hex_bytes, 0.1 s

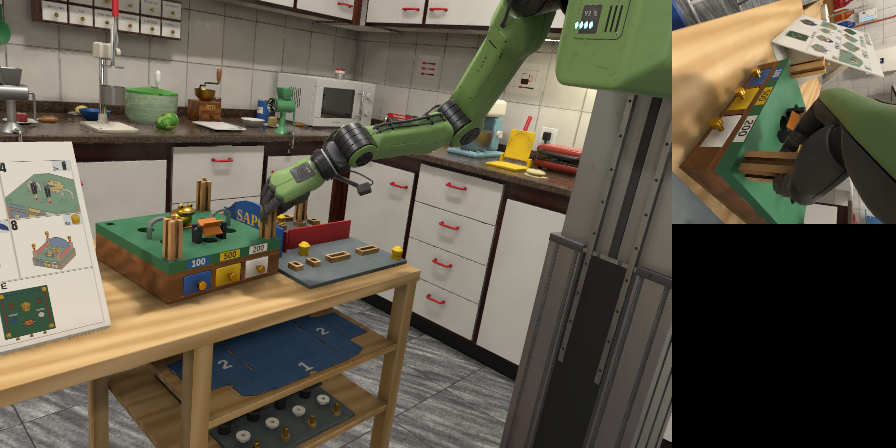R -99 298 1028, -46 78 41, -68 -1 -74, 6, tips 10 32 123, 15 61 125, 6 45 62, -10 43 56. Base. Camera 1225, 3 28 96, 99 -12 0

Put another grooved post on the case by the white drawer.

7EB8127CC7DF7F77F3FFF7E57A982B7EA85482F800800800800800800800800800
